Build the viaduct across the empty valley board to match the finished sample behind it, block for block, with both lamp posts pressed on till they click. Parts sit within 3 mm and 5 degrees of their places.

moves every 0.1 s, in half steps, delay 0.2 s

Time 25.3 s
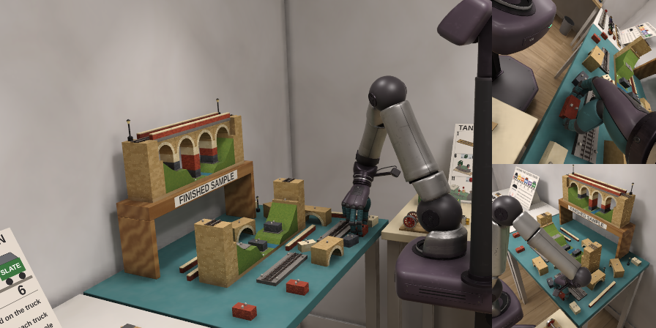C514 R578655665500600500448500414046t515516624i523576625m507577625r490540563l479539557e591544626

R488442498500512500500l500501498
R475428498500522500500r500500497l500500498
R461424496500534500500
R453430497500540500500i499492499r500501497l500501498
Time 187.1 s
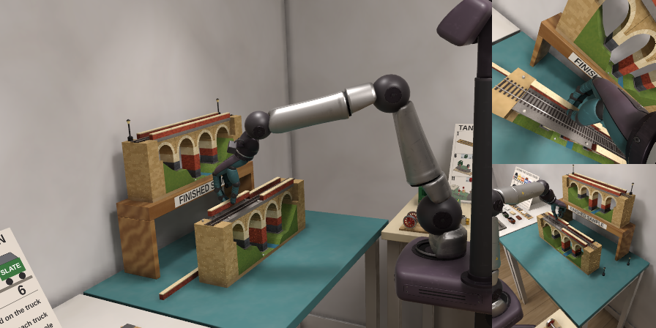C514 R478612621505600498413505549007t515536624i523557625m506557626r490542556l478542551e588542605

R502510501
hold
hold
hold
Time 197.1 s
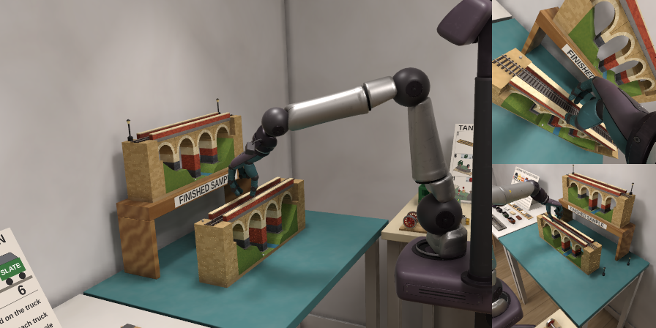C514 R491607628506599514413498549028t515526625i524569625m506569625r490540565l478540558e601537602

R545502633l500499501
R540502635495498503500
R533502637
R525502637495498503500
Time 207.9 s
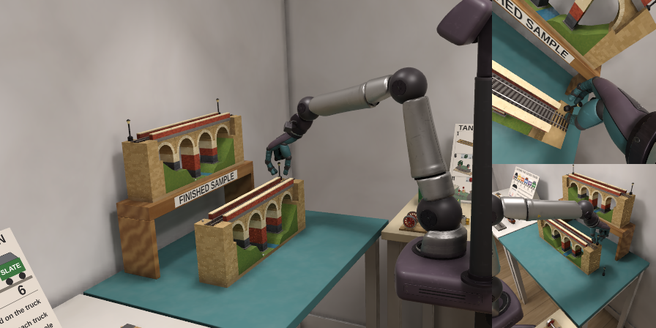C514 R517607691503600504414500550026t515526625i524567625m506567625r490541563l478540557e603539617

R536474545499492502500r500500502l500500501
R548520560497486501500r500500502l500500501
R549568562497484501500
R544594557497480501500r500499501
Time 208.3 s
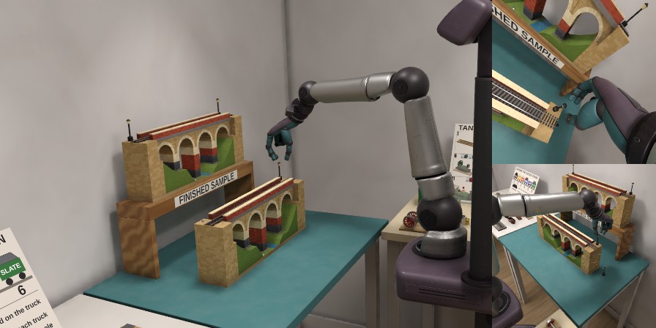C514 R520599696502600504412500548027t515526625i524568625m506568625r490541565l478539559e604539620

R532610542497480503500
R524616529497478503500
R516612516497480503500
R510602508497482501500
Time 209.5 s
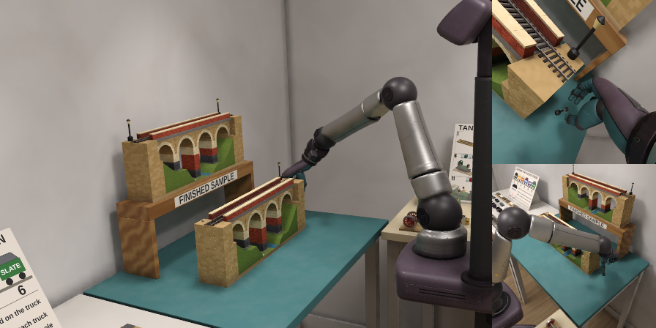C514 R528639707500600500404500527027t515526625i524568625m506568625r490540566l478539559e602547640

R502512501
R502528501
R503548499
R503556499
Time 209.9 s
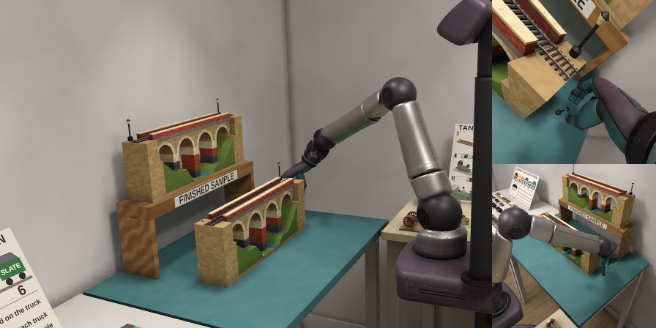C514 R528641707500600500404500527027t515526625i524568625m506568625r490540566l478539559e602547641

R503558499
R501554498t500506500i499495500m500495500
R501544498
R501532498t500506500i500495500m500495500
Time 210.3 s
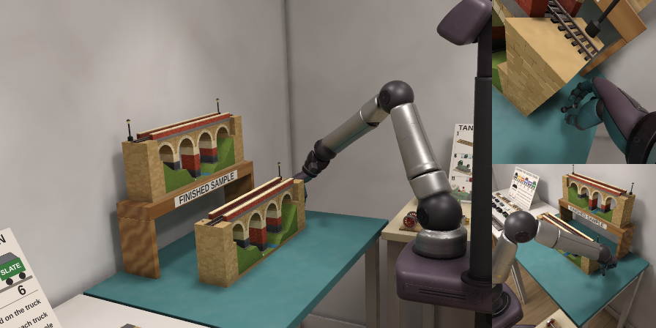C514 R528651707500600500404500527025t515527625i524567625m506567625r490540566l478539559e601550646

R503518499t500506500i500495500m500495500
Rt500505500i500495500m501495500
Rt500505500i500495500m501495500
Rt500501500i500499500m500494500
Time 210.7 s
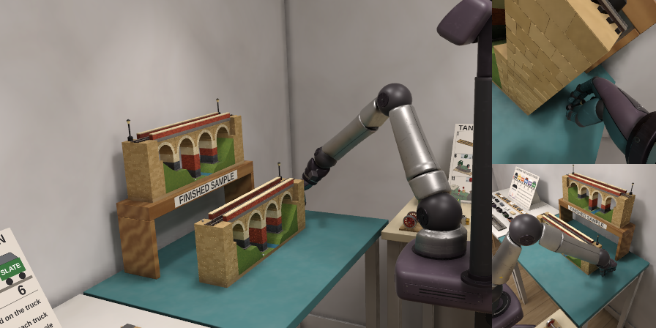C514 R528656707500600500404500527011t515534625i524560626m506560626r490540566l478539559e601552648

Rm500497499
Rt501507498i499497499r500500499
Rt501512496i499494498m500497498r500500497l501500498
Rt501510497i499495499m500498499
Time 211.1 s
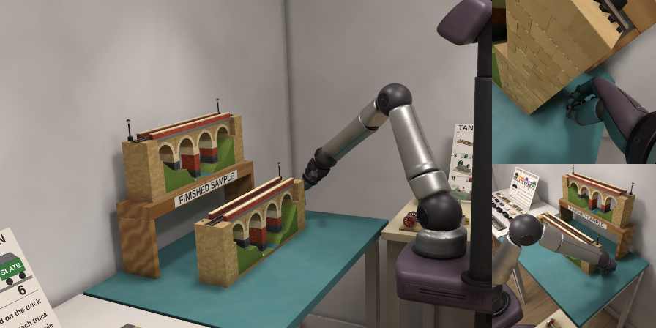C514 R528656707500600500404500527009t515534625i524559626m507557626r490540566l478539559e601552648

Rt501509497i499495498m499497498r500500497l501500497
R500496500m499496498r500500497
R500482500r500500497l500500498
R500464500r500500497l500500498
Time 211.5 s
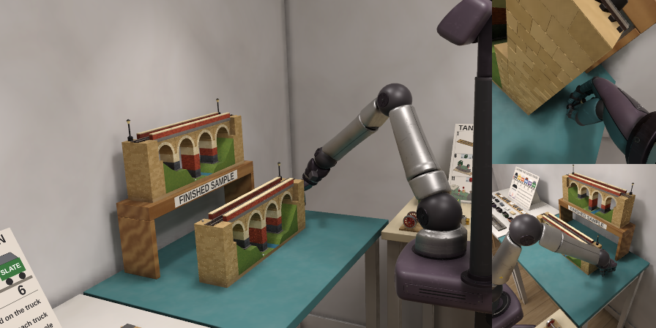C514 R528656707500600500404500527007t515536624i524559625m506557625r490540562l479539556e601552648

R501440498i499494499r500500497l500501498
R501420498t500509497l501501498
R499396496i499494498r500501498l500501498
R498380493t500510497l500501498
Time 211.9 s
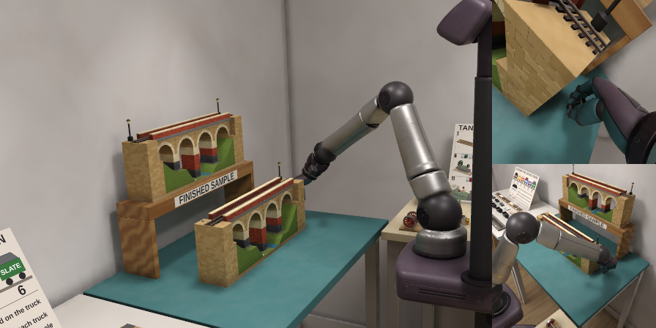C514 R528647707500600500404500527007t515536624i524559626m506557625r491540559l479540554e602549644

R495370490t501510497r499501498
R493368489i499494498l500501499
R489366484r499501499l500501499
R487368481
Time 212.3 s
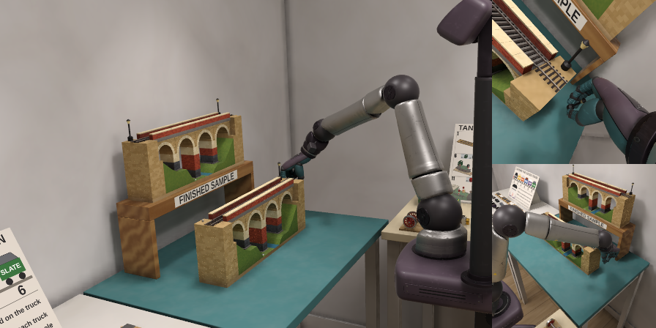C514 R527626706500600500404500527007t514536624i524559625m506557625r490541557l479541552e603544635

R482368473t501511497r500502499
R475372467m500496498
R464378456i499493498
R455386445
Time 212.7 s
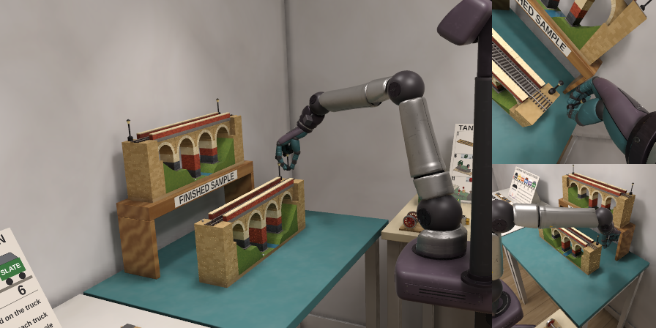C514 R524604702500600500404500527006t514537624i524559625m506557625r490542556l478542551e604541628

R440408427t501511496
R429432414
R421468402
R416496398
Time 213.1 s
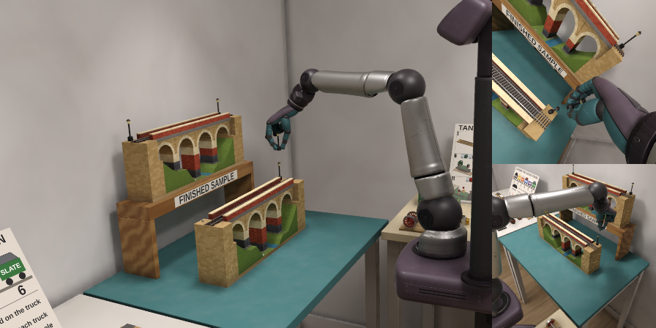C514 R514587691500600500404500527006t514537624i524558626m506557625r490543556l478542551e603540623

R416516397
R419524395
R423526395
R426524393
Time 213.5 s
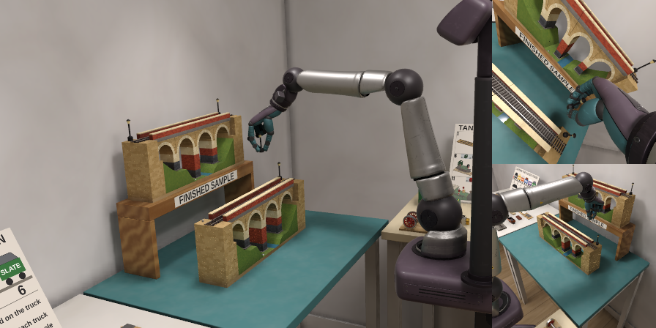C514 R500588673500600500404500527006t514537624i524558626m506557625r490543556l478542551e600540619

R429526390
R431524389
R436526386
R439526385
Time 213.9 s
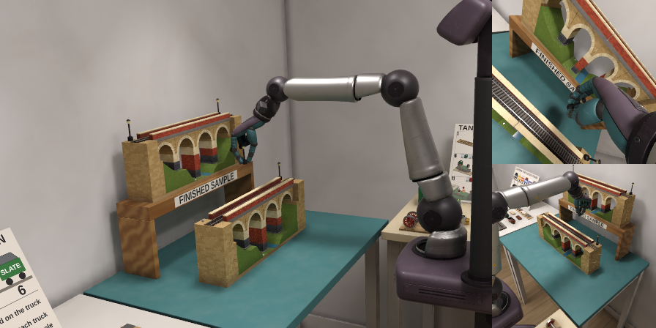C514 R487592655500600500404500527006t514537624i524558626m506557625r490543556l478542551e595540615

R444526383
R446526381
R449524380
R453526379t502511496i498492497
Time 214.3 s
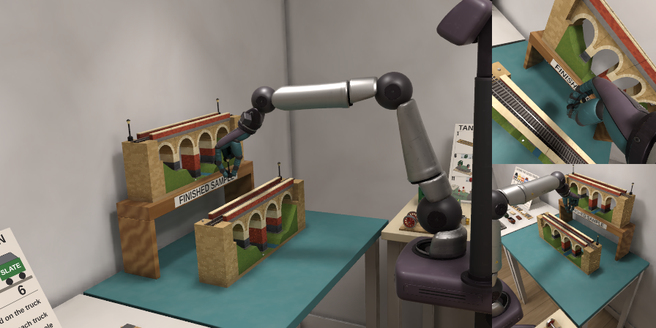C514 R476597635500600500404500527006t514537624i524558626m506557625r490543556l478542551e590541611

R455526380
R457524381
R459522389
R462522399
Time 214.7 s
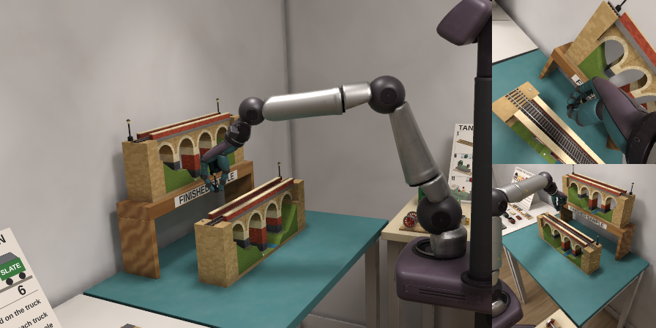C514 R469601616500600500404500527006t514536624i524558625m506557625r490543556l478542551e585543608

R471526417
R478532434
R488536460
R496536482
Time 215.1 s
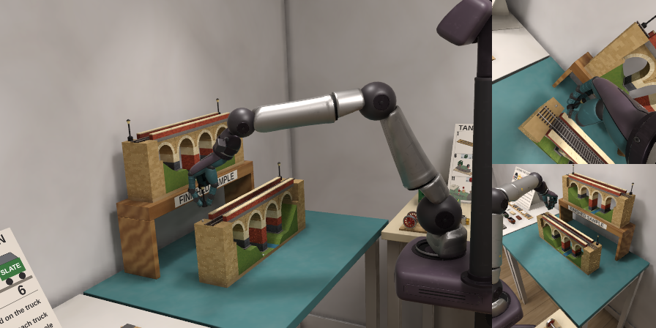C514 R461607598500600500404500527006t514536624i524558625m506557625r490543556l478542551e577546601

R501524496
hold
R502502501
hold
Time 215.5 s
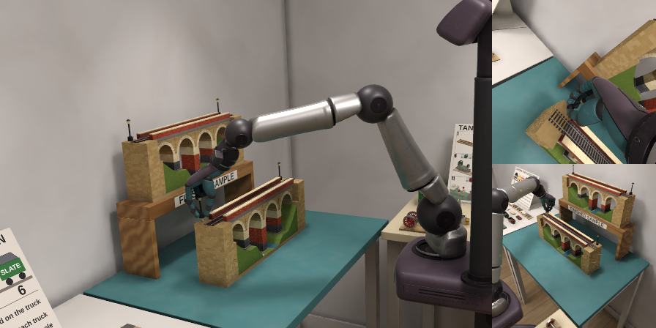C514 R460611596500600500404500527006t514536624i524558625m506557625r490543556l478542551e576547600

hold
hold
R506500502496500505500
R508502501495500509500
R508506503495500509500
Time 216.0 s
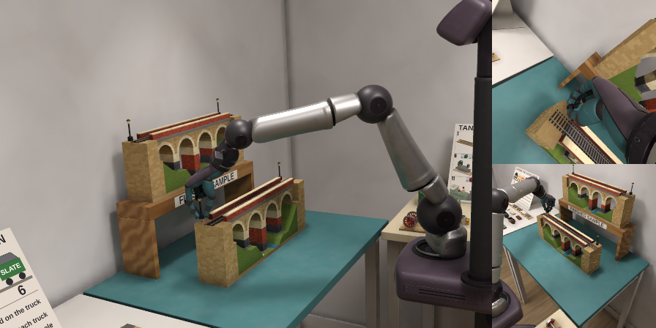C514 R460612595500600500404500527006t514536624i524558625m506557625r490543556l478542551e576547600

R506508502
R504510501
R504512501
R502510501
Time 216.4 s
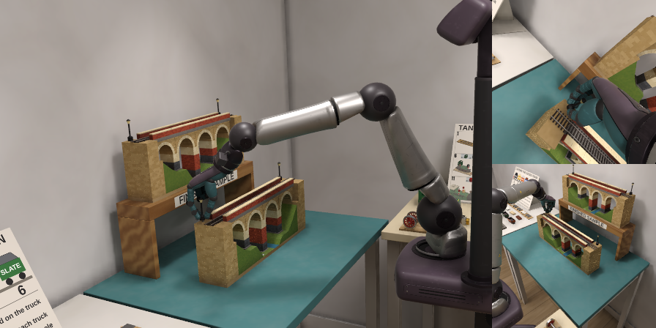C514 R461613596496600498404497527006t514536624i524558625m506557625r490543556l478542551e578546601

R502506501
hold
hold
R502498501
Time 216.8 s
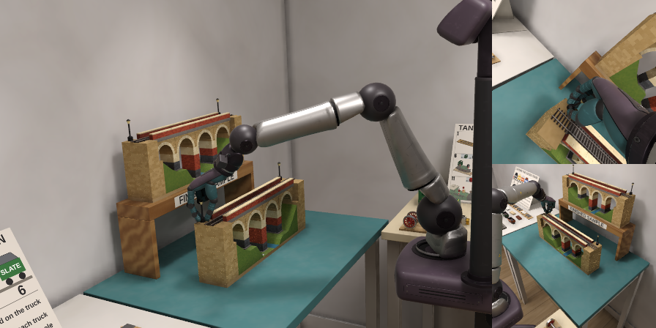C514 R461614596496600498404496527006t514536624i524558625m506557625r490543556l478542551e577546601

R502494501
hold
hold
Rt503511497m500497499
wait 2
R502494501t501506499i499496499m500498500
Rt500500499i500499500m500500499
R502492501t500498500i500502500m500502500
Rt500496500i500504500m500504500
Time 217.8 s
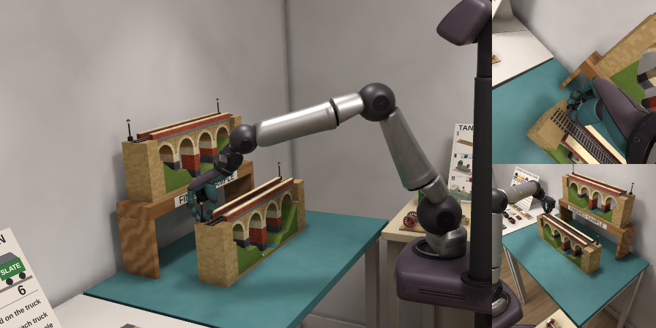C514 R461614596496600498404497527007t514535625i524558625m506557625r490543556l478542551e577546601

Rt500493500i500509500m500509500r500499502l500499501
R504496501t501493500i500507500r500497503l501498505
R504484501t501496500m500505500r500498506l500499503
R504468501r500499504l501499505
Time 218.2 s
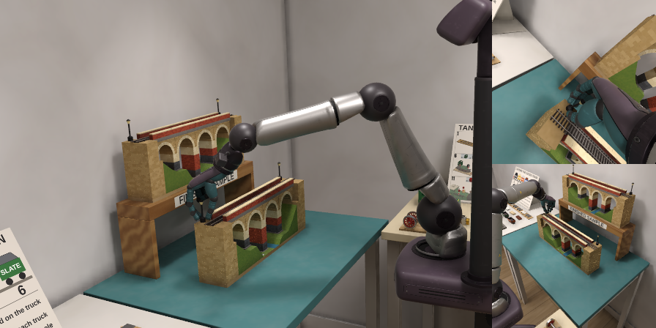C514 R461613596496600498404496527020t514530624i524564626m506564625r490542557l478541552e577546601

R502444501l500499504
R502430501t500495500i500505500m500505500r500500502
R513420500t500487500i500513500m500513500r500500502l500499502
R531420502t500488500r500500502
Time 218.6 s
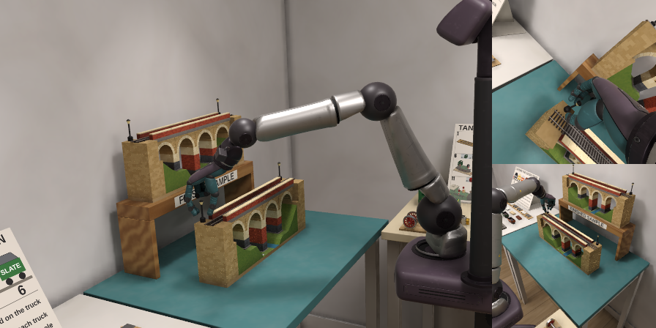C514 R461607596496600498404497527025t515527624i524567625m506567625r490540562l478540558e578545601

R556426504r500500502l501500501
R572438505r500500502
R575450504r500500502
R565458502
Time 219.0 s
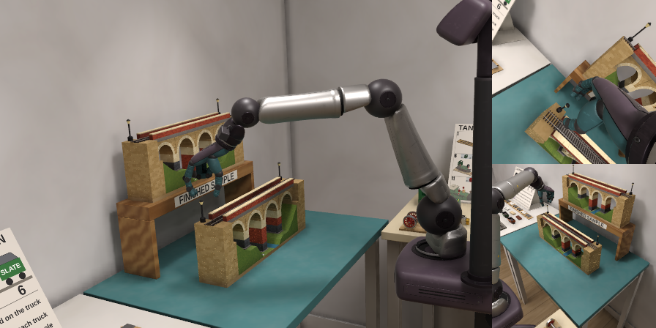C514 R466594596496600498404496527050t515515624i524579625m506579625r490540565l479539559e586542601

R550466502
R537474502
R525484502
hold
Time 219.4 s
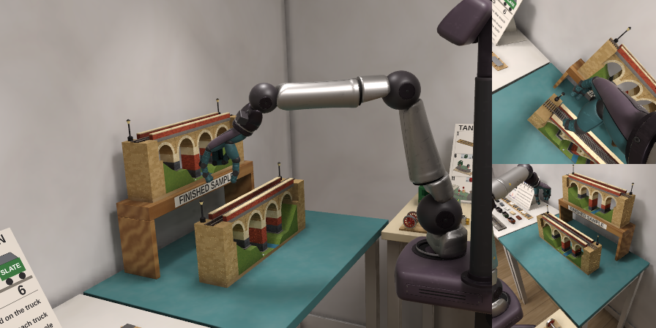C514 R477587596495600498404496527051t515514624i524580625m506580625r490540566l479539559e595539601

hold
hold
hold
hold
R504496501
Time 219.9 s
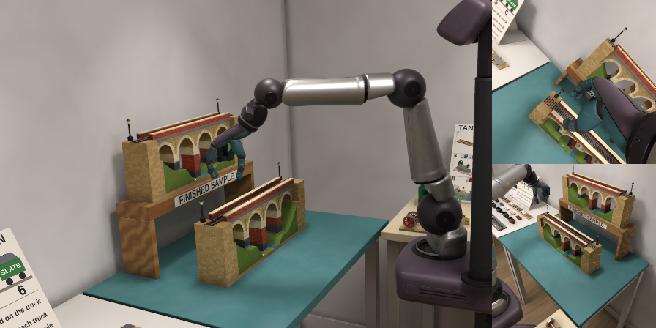C514 R478586596496600498404497527051t515514624i524580625m506580625r490540566l479539559e597538601

hold
hold
hold
hold
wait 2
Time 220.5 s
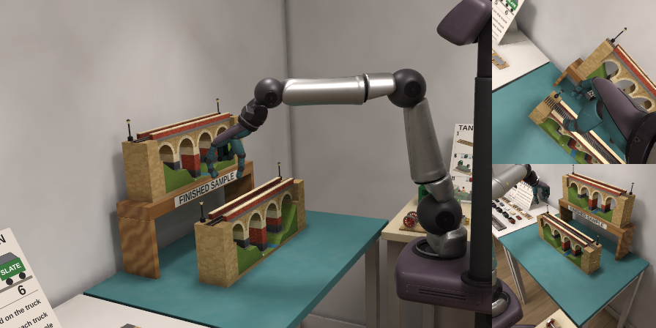C514 R479586596496600498404497527051t515514624i524580625m506580625r490540566l479539559e597538601

hold
hold
hold
hold
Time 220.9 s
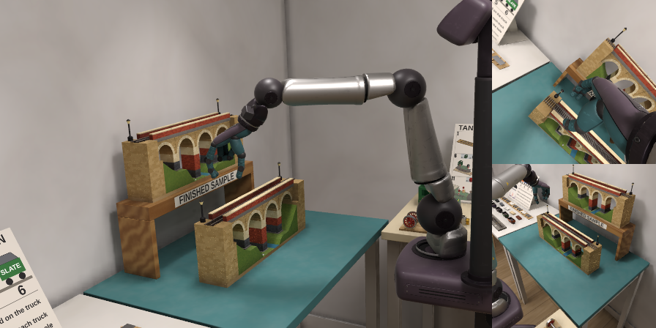C514 R479586596496600498404497527051t515514624i524580625m506580625r490540566l479539559e597538601

done
